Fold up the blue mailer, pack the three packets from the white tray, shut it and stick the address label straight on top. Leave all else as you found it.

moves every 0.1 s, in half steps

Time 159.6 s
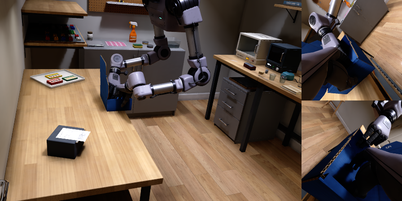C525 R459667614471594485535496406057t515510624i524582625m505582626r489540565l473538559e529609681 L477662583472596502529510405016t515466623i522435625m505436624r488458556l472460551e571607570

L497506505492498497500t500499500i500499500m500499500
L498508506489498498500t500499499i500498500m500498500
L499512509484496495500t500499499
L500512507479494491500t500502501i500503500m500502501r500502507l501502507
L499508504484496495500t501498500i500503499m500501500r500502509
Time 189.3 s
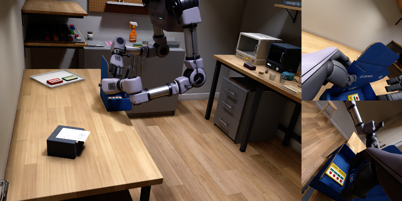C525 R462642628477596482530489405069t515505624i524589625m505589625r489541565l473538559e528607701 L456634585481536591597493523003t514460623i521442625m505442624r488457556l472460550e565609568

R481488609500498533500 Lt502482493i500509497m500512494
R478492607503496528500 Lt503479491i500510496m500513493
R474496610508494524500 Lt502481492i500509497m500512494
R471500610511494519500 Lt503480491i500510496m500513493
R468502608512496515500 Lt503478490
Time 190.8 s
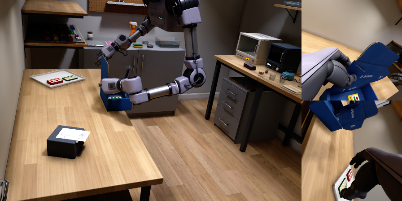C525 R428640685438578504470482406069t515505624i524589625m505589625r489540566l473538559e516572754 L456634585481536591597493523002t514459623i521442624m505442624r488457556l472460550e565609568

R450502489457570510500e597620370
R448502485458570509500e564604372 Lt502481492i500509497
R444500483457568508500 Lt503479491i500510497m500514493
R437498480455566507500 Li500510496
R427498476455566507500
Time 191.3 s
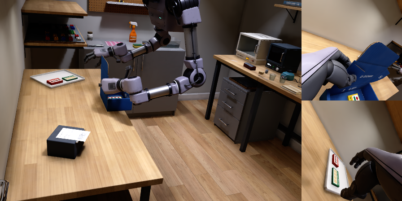C525 R414641683439578513427451452069t515505624i524589625m505589625r489540566l473538559e531597723 L456634585480536591597493523002t514460623i521443625m505443624r488457556l472460550e565609568

R419500471455568504500 Li500510496
R411500468455566499500
R403502465457564493500
R396504461458560487500
R393506452463552480500
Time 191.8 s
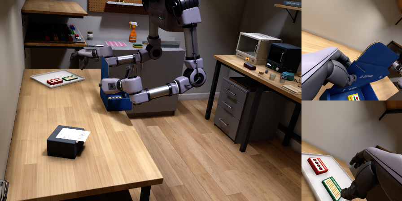C525 R391643677450586515417448520069t515505624i524589625m505589625r489540566l473538559e513612688 L456634585480537591597493523002t514460623i521443624m505443624r488457556l472460550e565609568

R393508445468546472500
R394510436475538465500
R397510431481532456500
R410510437488526449500
R425508446496522445500
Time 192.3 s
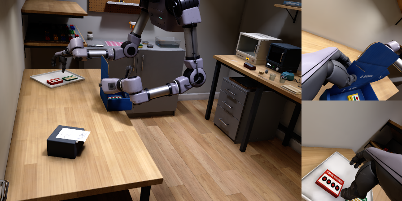C525 R366647661486599507418485556069t515505624i524589625m505589625r489540566l473538559e473605664 L456634585480537591597493524002t514460623i521443624m505443624r488457556l472460550e565609568

R455504466498514458500 Lt502480491i500509497m500513493
R483500486500506481500 Lt502485494i500506498m500510495
hold
R503502502 Lt502486495i500506498m500509496
Lt502484493i500508497m500511494
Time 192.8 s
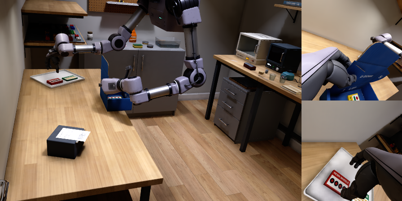C525 R362648657505600507421500561069t515505624i524589625m505589625r489540566l473538559e458596659 L456634585481536591597493523003t514460623i521442625m505442624r488457556l472460550e565609568

Lt502480492i500509497m500512494
R502514501 Lt501486495i500506498m500509495
R502548504 Lt502485494i500507498m500510495
R506574506i500499500 Lt502482492i500508497m500511494
R506578506500502500500 Lt503479491i500510497m500512494
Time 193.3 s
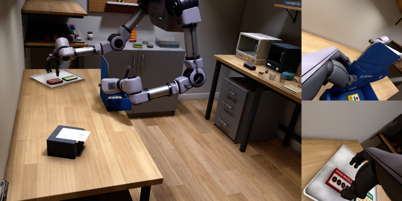C525 R362656658505600507421500561069t515505624i524589625m505589625r489540566l473538559e457596659 L456634585481536591597493523003t514460623i521442625m505443624r488457556l472460550e565609568

R505566503t500502500i500497500m500498500 Lt503478490i500510496m500513493
R502548501t500505500i500498500 Lt503477490i500511496m500514493
R500534500t500501500i500499500m500499500 Lt502479491i500510496m500513493
R500516500t500501500i500499500m500499500 Lt502484494i500507497m500510495
Lt502481492i500509497m500512494
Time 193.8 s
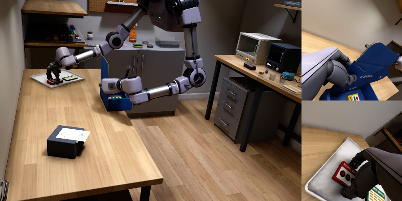C525 R362668658505600507421499561064t515507624i524586625m505587625r489540566l473538559e455594659 L456634585481536591597493523002t514460623i521443625m505443624r488457556l472460550e565609568

Lt503478490i500510496m500513493
Rt500502500i500497500m500497500 Lt503477490i500511496
R500504500t500504500i500498500m500498500
Rt500509500i500495500m500497500r500501498l500500498 Lm500514493
Rt501513499i499493500m500495499r500500497
Rt501512499m500494499r500500497l500500497
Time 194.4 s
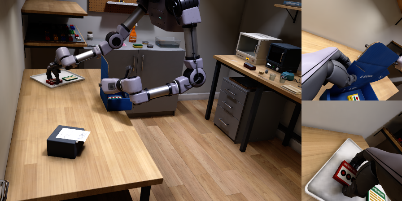C525 R362668658505600507421499562054t515514624i524583625m505583625r489540564l473538558e454594659 L456634585481536591597493523002t514460623i521443625m505443624r488457556l472460550e565609568

Rt501510500i499493500m500494500r500500497
Rt500505500m500495500r500500497l500500498
Rt500508499i499493499m500494499r500500497l500500498
Ri500494500m500495499r500501497l500500498
Rt501509499i500494500m500495499r500501497l500501498
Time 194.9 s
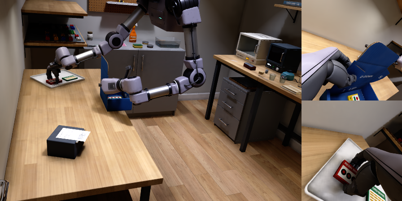C525 R362668658505600507421499562050t515516624i524581625m505581625r489540559l473538554e454594659 L456634585481536591597493523002t514460623i521443625m505443624r488457556l472460550e565609568

Rl500501498
Rr500501498l500501498
hold
R504504501
R504500501r500501499l500501499
R504490501
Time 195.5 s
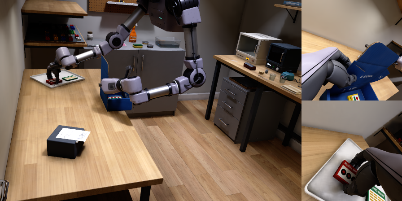C525 R362667658505600507421499561050t515516624i524581626m505581625r488543556l472540551e455594659 L456634585481536591597493523002t514460623i521443625m505443624r488457556l472460550e565609568

R503470499
R500448500
R500430500
R500432500
R500460500
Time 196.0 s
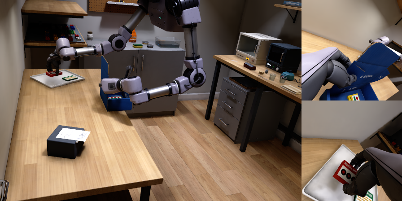C525 R362653658505600507421499561050t515516624i524581626m505580625r488543556l472540551e459597660 L456634585481536591597493523002t514460623i521443625m505443624r488457556l472460550e565609568

hold
R500500500
hold
hold
R524490518501490524500
R551480536502480549500
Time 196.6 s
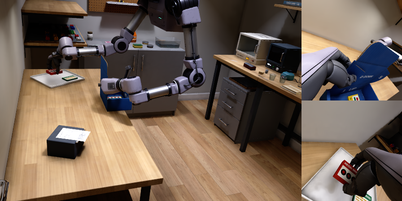C525 R364651660494600507419491558050t515516624i524581626m505580625r488543556l472540551e463600661 L456634585481537591597494523002t514460623i521443625m505443624r488457556l472460550e565609568

R584478555507474555500 Lt503481492i500508497m500511494
R592466565514468555500 Lt503483493i500507497
R596464565523462546500 Lt503480492i500509497m500512494
R604470561531456537500t500510498 Lt503477490i500510496m500514493
R605478547536448528500
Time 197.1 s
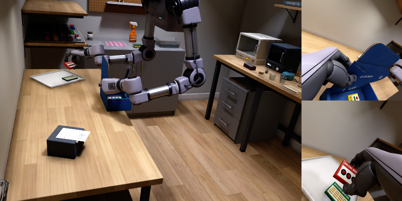C525 R387643676452586514417450524049t515516624i524581626m505580625r488543556l472540551e505613682 L456634585481536591597493523002t514460623i521443625m505443624r488457556l472460550e565609568

R605484540542440520500
R600490529543436511500
R592494524544434505500
R585498520548432500500
R579500518547432497500
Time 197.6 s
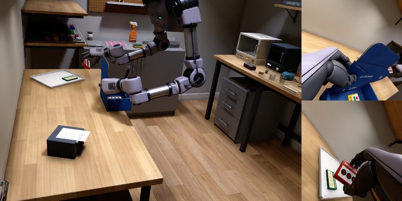C525 R411640683437577515426449456049t514516624i524581626m505580625r488543556l472540551e529601717 L456634585481536591597493523002t514460623i521443625m505443624r488457556l472460550e565609568

R565500514542436494500
R554500512538440494500
R546498506535444494500e461420611
R547500505536440492500e423396622
R553500506540434490500e402380617
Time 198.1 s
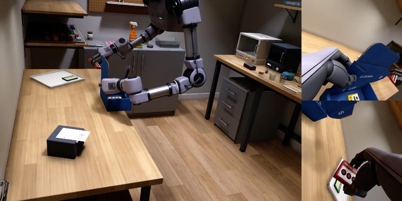C525 R424640684436576507462476411049t514516624i524581626m505580625r488543556l472540551e521580748 L456634585481536591597493523002t514460623i521443625m505443624r488457556l472460550e565609568

R553500503541432488500e403392587
R558500495541430488500e409406560
R561500487538428486500
R565500478533430486500
R567498460521444485500
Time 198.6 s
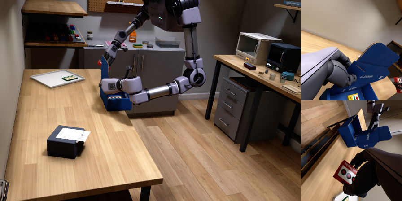C525 R440640681443582495521508403049t514516624i524581626m505580625r488543556l472540551e501558762 L456634585481536591597493523002t514460623i521443625m505443624r488457556l472460550e565609568

R564498442510460488500
R560498422498478489500
R551498407492488490500
R542498396489496488500
R534500389488502485500
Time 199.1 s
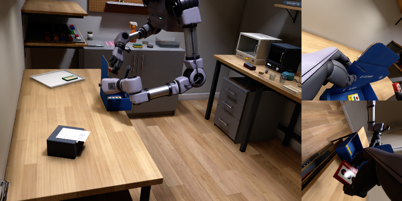C525 R454640658452586484536503407049t514516624i524581626m505580625r488543556l472540551e515580749 L456634585481536591597493523002t514460623i521443625m505443624r488457556l472460550e565609568

R531502387488504482500
R530502388490504479500t502510499
R525506388493502474500
R522510390498500470500
R513512392501496465500
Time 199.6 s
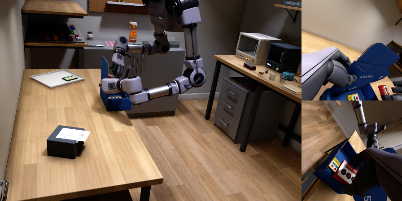C525 R462642629471594480533490406049t515516624i524581626m505580625r488543556l472540551e530605707 L456634585481536591597493523002t514460623i521443625m505443624r488457556l472460550e565609568

R510516397505492463500
R507532416507492471500
R506554447509494482500
R505578477510498495500
R502586497511502502500
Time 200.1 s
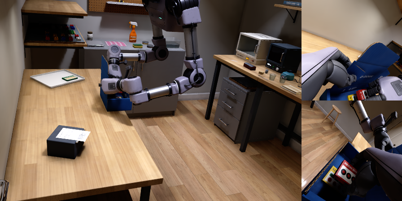C525 R464656614489598487535492407049t515516624i524581626m505580625r488543556l472540551e526610679 L456634585481537591597493523002t514460623i521443625m505443624r488457556l472460550e565609568

R502568504508502503500
R501544503505502503500t500510499
R498522499
R500512500502500501500
R500504500
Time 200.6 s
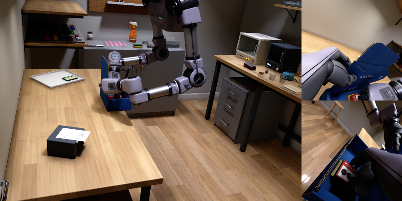C525 R464665614487599491535496406049t515516624i524581626m505580625r488543556l472540551e526610679 L456634585481537591597493523002t514460623i521443625m505443624r488457556l472460550e565609568

hold
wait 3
Rt501506500i500496500m500497500
Rt500502500i500499500m500499500
Rt500499500i500501500m500501500
Lt504477490i500509497
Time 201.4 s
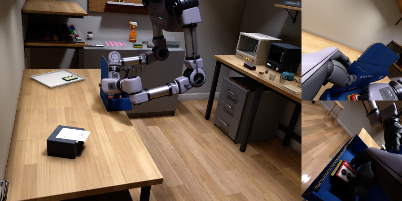C525 R464665614487599491535496406052t514514624i524582626m505582625r488543556l472540551e526610679 L456634585481536591597493523002t514460623i521443625m505443624r488457556l472460550e565609568

Ri500501500m500501500
Rt500499500i500501500m500501500
Rt500498500i500503500m500502500
Rt500498500i500502500m500502500
Rt500497500i500501500m500501500r500499502l500499502
Ri500499500r500498506l500499504
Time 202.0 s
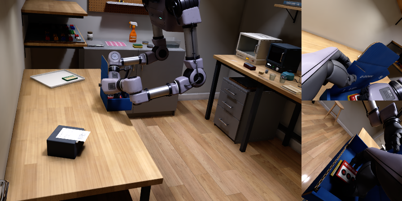C525 R464665614487599490535496406058t514512624i524584626m505584625r488542557l472539552e526610679 L456634585481536591597493523002t514460623i521443625m505443624r488457556l472460550e565609568

R500496500t501497500i500501500m500501500r500498508l501498505
R501482503498500499500t501496500i500502500m500502500l500499505
R501460503495500497500t500498500i500501500r500499504l500499504
R499430502494498491500t500496500i500503500m500503500
R496414502493498488500t500498500i500502500m500502500r500500502
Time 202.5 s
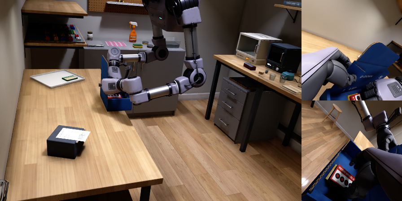C525 R464654614491599487535491407065t515507624i524587626m505587625r489540565l473537559e526610679 L456634585481536591597493523002t514460623i521443625m505443624r488457556l472460550e565609568

R496418517490502493500t500497500i500503500m500503500l500500501
R498444537488508504500
R499468559486512517500
R497484574485514526500
R495490580489514528500
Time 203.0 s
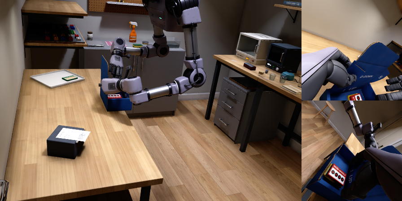C525 R462643627478595477529484406069t515505624i524589626m505589625r489540566l473537559e528608698 L456634585481536591597493523002t514460623i521443625m505443624r488457556l472460550e565609568

R491490580490514527500
R483490577489514524500
R475494572491516518500
R467498569492522516500
R462500569491528513500
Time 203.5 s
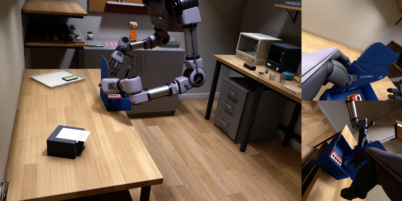C525 R455640646458587475517480403069t515505624i524589626m505589625r489540566l473537559e529595728 L456634585481536591597493523002t514460623i521443625m505443624r488457556l472460550e565609568

R460502565489534510500
R455502561488540507500m500499500
R452502555487550506500
R447502552482560505500
R448504543477570502500
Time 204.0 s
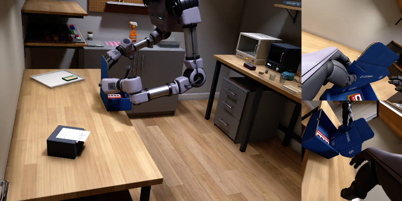C525 R442640661446582484476467409069t515505624i524589626m505588625r489540566l473537559e531586738 L456634585481536591597493523002t514460623i521443625m505443624r488457556l472460550e565609568

R450504537474574500500
R453504529472572499500
R450504525469572499500t500501500i500499500e559546383
R446502520469574499500e556556348
R442508519467578495500
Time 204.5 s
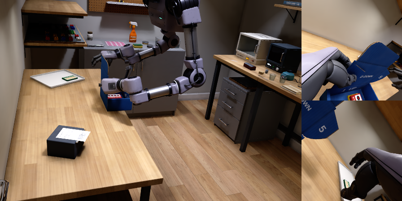C525 R429641669442582499428448454068t515505624i524588626m505588625r489540566l473537559e544595715 L456634585481536591597493523002t514460623i521443625m505443624r488457556l472460550e565609568

R430508519468576494500
R422506521471572493500
R417506517473566490500
R414510518475560486500
R413510517479554484500
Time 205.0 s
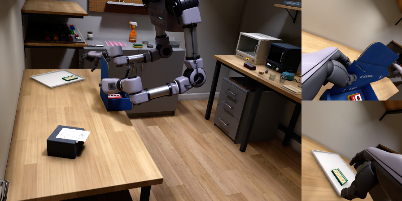C525 R409644675453588509413452515067t515506624i524588626m505588625r489540566l473537560e533607690 L456634585480537591597493523002t514460623i521443625m505443624r488457556l472460550e565609568

R413510517483546482500
R412508514486542477500
R415508514487538472500
R422508509489532469500
R429508511491528463500
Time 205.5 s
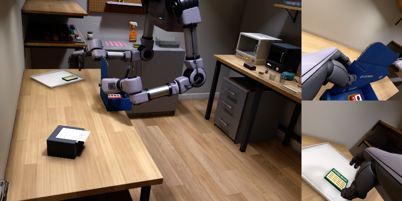C525 R389647680479597510416477549067t515506624i524588626m505588625r489540566l473537560e502613681 L456634585480537591597493523002t514460623i521442625m505443624r488457556l472460550e565609568

R433506511492528457500
R444502509492524457500
R465500506496516469500 Lt503480491m500513493
Lt503479491i500510496
Lt503480491i500509496
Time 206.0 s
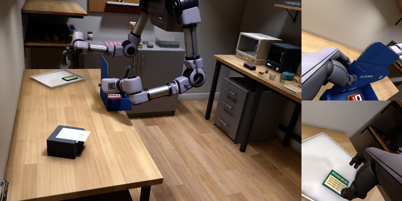C525 R380648681506600507421500561067t515506624i524588626m505588625r489540566l473537560e477608678 L456634585481536591597493523002t514460623i521443625m505443624r488457556l472460550e565609568

Lt502486495i500507498m500510495
Lt502483493i500508497m500511494
R500504500 Lt503478491i500510496m500513493
R500534500 Lt503477490i500511496
R500568500 Lt503476490m500514493
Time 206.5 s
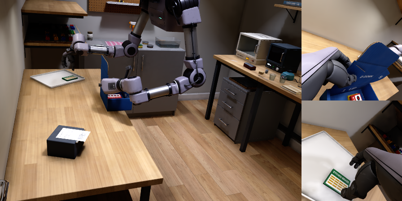C525 R380652681506600507421500561067t515506624i524588626m505588625r489540566l473537560e477609678 L456634585481536591597493523002t514460623i521443625m505443624r488457556l472460550e565609568

R502578501
R502570501t500502500m500499500
R500554500i500501500
R500544500t500507500i500498500m500497500r500500499l500500499
R500522500t500501500m500498500r500499500l500501500
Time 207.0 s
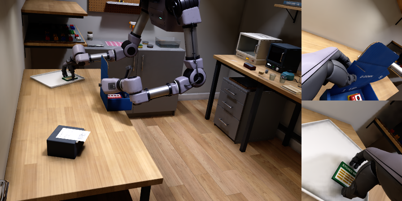C525 R380667681505600507421500561062t515510624i524587626m505586625r489540566l473538559e477608677 L456634585481536591597493523002t514460624i521443625m505443624r488457556l472460550e565609568

R502508501t500503500i500499500m500498500r500499500l500501500
Rt500498500i500499500m500501500r500500501l500500501
Rt500501500m500499500
Ri500501500
Rt500505500i500498500m500497500r500500499l500500499
Rt500510500i500496500m500496500r500500497l500500497
Rt501513499i500494500m500494499
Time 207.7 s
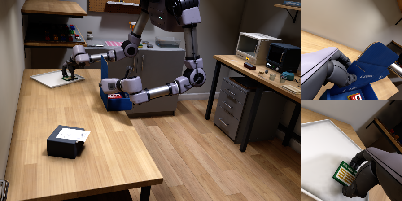C525 R380668681505600507421499561057t515513624i524586625m505583625r489540565l473538559e477608677 L456634585481536591597493523002t514460624i521443625m505443624r488457556l472460550e565609568

Rt501511499i499493500m500495499r500500497l500500497
Rt501510499i499493500m500493499r500500497
Ri499493500m500492499r500500497l500500498
Rr500500497l500500498
Rt500510499m500492499r500500497l500500498
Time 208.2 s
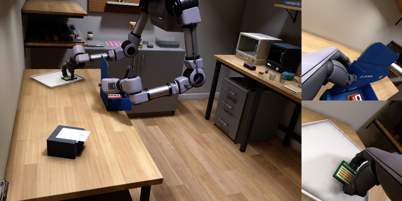C525 R379667681505600507421499561052t515516624i524583626m505582625r489540560l473538555e477608677 L456634585481536591597493523002t514460624i521443625m505443624r488457556l472460550e565609568

hold
Rr500501498l500501498
hold
R504502501
R504496501r500501499l500501499
R503480499
